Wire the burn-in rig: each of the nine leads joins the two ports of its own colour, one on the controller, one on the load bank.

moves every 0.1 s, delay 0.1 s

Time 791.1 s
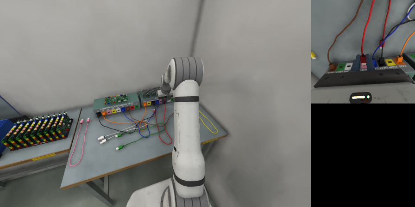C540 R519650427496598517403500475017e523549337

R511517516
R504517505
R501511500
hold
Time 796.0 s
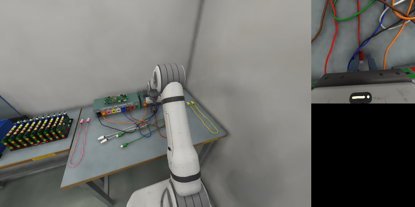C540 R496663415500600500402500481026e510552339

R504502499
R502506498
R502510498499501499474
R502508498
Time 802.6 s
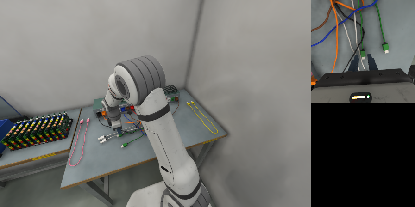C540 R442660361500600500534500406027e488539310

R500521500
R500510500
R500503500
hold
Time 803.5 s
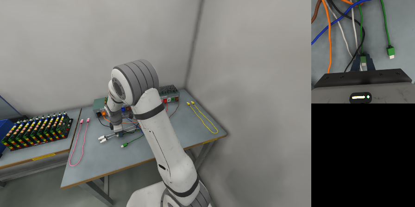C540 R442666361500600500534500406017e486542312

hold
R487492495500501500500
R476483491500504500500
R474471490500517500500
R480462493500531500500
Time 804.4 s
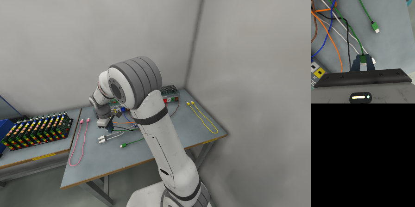C540 R431645358500600500471500404017e489537305

R526496547500534500500
R532507554500527500500
R534512557501524500500
R534511558501523500500
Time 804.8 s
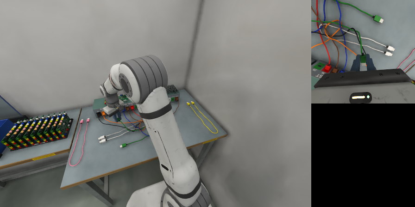C540 R443644379499600500430499428017e492541316

R534511557501523500500
R534511557501523500500
R533512554501522500500
R529514549501519500500
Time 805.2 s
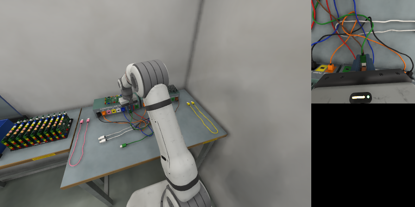C540 R457649403499600500410499456017e495549330

R518520531501512499500
R507523512501505499500
R501516501
hold
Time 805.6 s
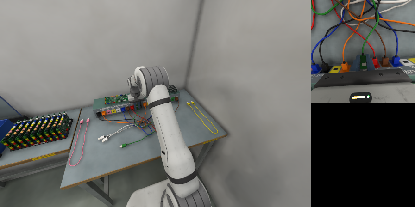C540 R464657414500600501404500471017e496555338

hold
hold
hold
hold
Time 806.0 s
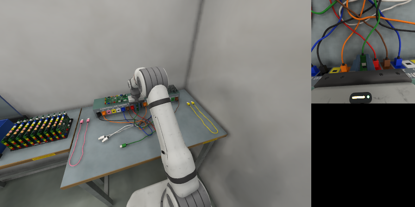C540 R464658414500600502404500470017e496555338

R498500503
R497501506
R497501507
R497500507
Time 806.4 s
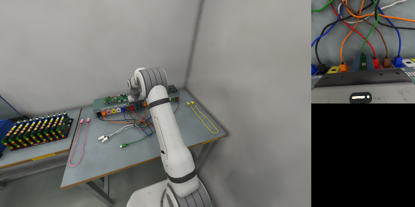C540 R463658415500600501405500470017e495556338

R496500511
R495501516
R496501514
hold
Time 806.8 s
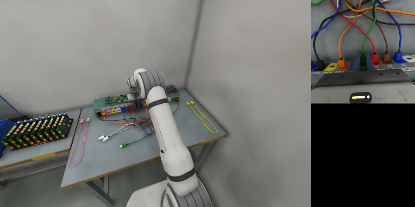C540 R462658420500600500405500470017e494560343

R499501504
R500501500
R500501499
hold
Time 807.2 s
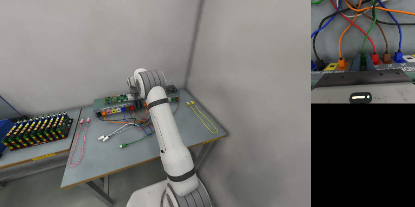C540 R462658419500600501405500470017e494559341

hold
R500500499500500500510
hold
hold
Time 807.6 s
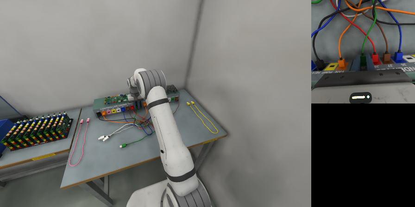C540 R462658419500600502405500470021e494559341

hold
R500492499
R500477498500498500500
R498473484501488500500
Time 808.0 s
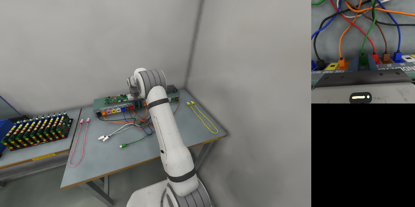C540 R462656418500600501405500470027e494558340

R495482460500473500500
R493493443499462500500
R492498438499457500500
R492499438499456500500
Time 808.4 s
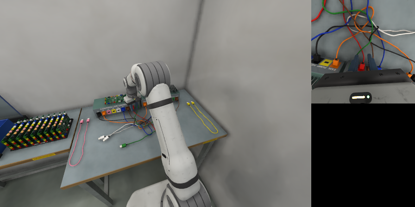C540 R459649398499600501431500427027e496545325

R493499438500457500500
R493500438500457500500
R493500438499457499500
R492500438499457499500
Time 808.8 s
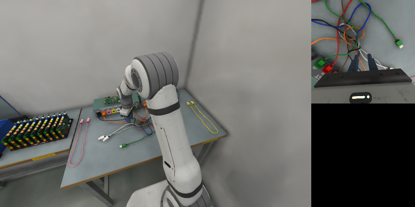C540 R456649371499600501489501401027e498535309

R492499438499456500500
R493499442499459500500
R494500449499464499500
R496500464500475500500
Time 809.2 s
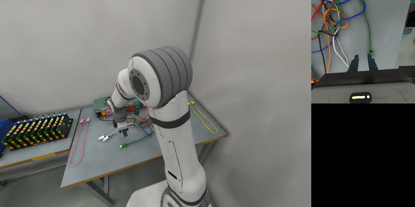C540 R453649349500600500541500409027e500531298

R498499483500488500500
R500500497499497500500
hold
R500500500
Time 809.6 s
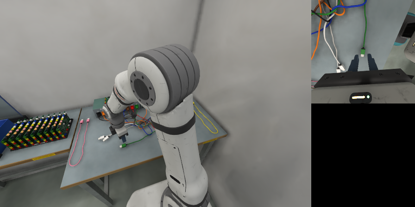C540 R452649342500600500556500417027e502529293

R499504499500506500500
R498514499500516500500
R498525500500518500500
R499533500500512500500
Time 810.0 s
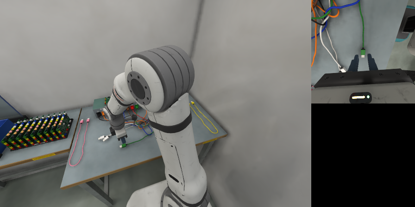C540 R451655342500600500541500409027e499531296

R500532500500506500500
R500526500
R500516500500500500473
hold
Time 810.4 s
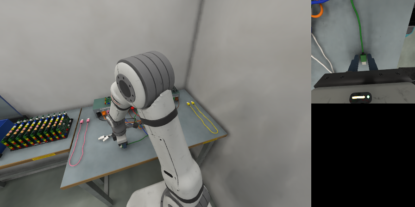C540 R451666342500600500536500407027e493534301

R500501500
hold
hold
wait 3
R500486500
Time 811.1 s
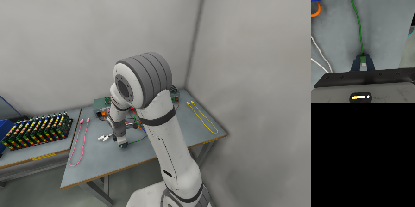C540 R451667342500600500537500407017e492535302

R501472501
R504464503500502500500
R508467508500505500500
R517478520500510500500
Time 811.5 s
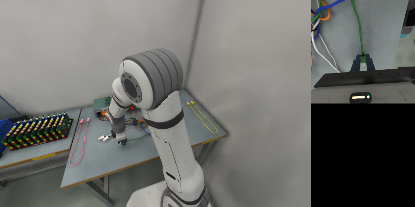C540 R452655343500600500535500406017e500530296

R528489531500515500500
R536497540500519500500
R541499544500522500500
R544500547500524499500
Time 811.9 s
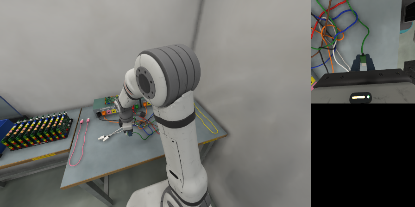C540 R465651357499600500512500401017e505531301

R545501549500525499500
R545501550501525499500
R545500550501525499500
R545500550501524499500
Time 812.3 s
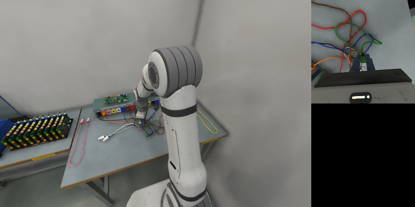C540 R484651377499600500475499403017e510534312

R545501550501524500500
R546501549500525500500
R546500549500525499500
R545501550501525499500
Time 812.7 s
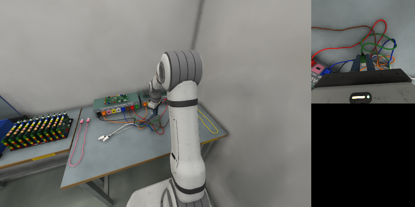C540 R504651398499600499442499419017e517540325

R544501550501524499500
R544500548500524500500
R543500547500523500500
R539500543501521499500
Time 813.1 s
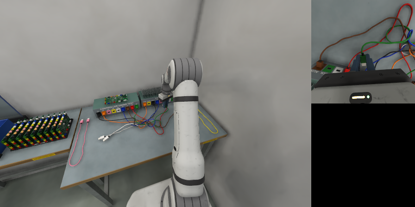C540 R523651419499600500417499445017e525551339

R535501538501519499500
R530503532501517500500
R525506527501514500500
R515514517500508499500
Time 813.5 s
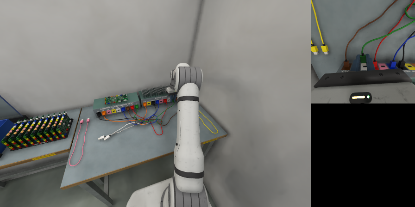C540 R537652435499600500405499470017e531561349

R506521507
R501516501501500500500
hold
hold
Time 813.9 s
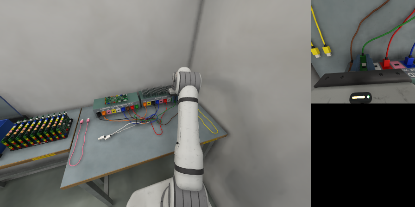C540 R540658438500600501403500474017e532565351

hold
R499500504
R499500507500500499500
R498501508
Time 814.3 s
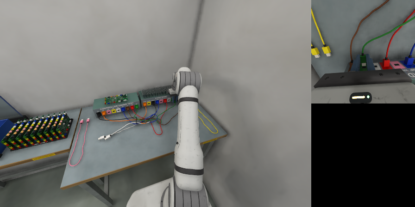C540 R540658439500600501403500474017e531566353

R498500507
R497499511
R495500517
R496500514
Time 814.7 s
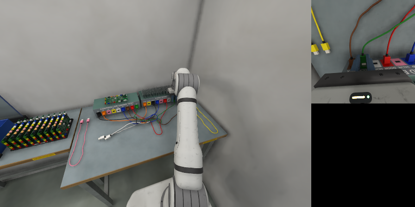C540 R539658443500600500403500474017e531571356

hold
R499500504
R500500500
R500500499
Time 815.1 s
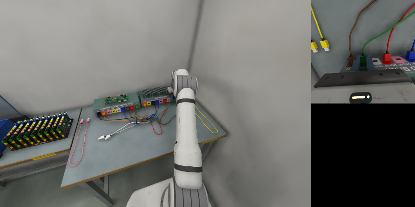C540 R539658443501600500403501474017e531570355

hold
hold
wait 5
R500500499500501500510
hold
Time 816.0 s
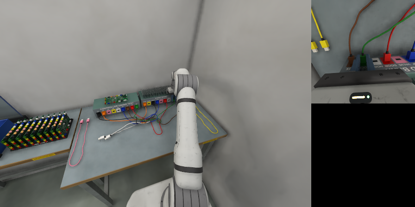C540 R539658443500600501403501474017e531569355

hold
hold
R500491499500499500500
R499477498
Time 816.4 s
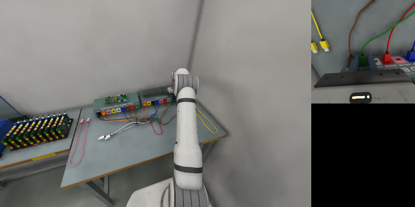C540 R539658443500600501403501475027e531569354

R487473490500493500500
R468482477500484500500
R454493466500478500500
R450497462500475501500
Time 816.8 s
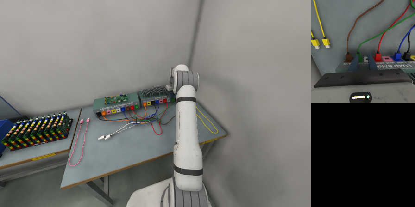C540 R530650436500600501409501460027e525558346

R450499462500474501500
R449499462499475500500
R449499462499475500500
R450500462500475500500
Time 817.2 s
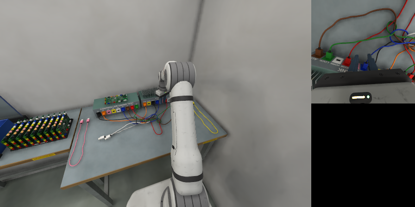C540 R508649420500600501430501429027e516548336

R450500462500475500500
R449499462499474500500
R450499463499474501500
R450500463499475501500
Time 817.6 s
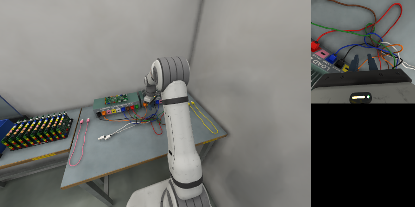C540 R486649404500600501462501408027e507542326

R450500462500475500500
R449499462500475500500
R450499462499475500500
R450500463499475501500
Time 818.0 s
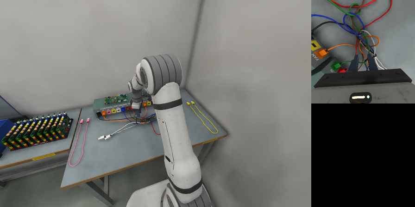C540 R464649388500600501498501400027e499539318

R450500463499475501500
R450499462500475500500
R449500462500474500500
R449500463500474501500
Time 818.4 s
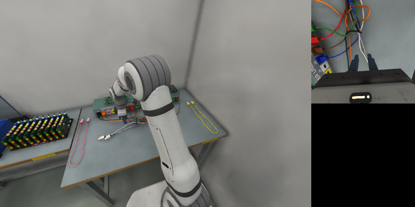C540 R443649372500600500536500407027e490539311

R452500465499476501500
R455500466499478500500
R466500475500483500500
R484500488
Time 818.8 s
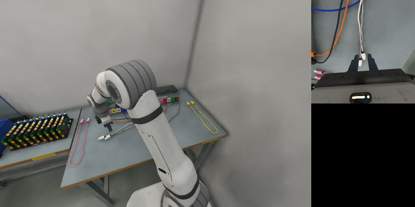C540 R422649357501600500565500424027e481541306

hold
hold
hold
hold
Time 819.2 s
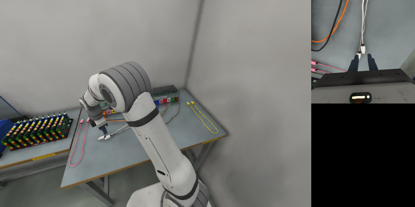C540 R420649355500600500568500427027e481541306

hold
R500499501
hold
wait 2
R506511502500501500500
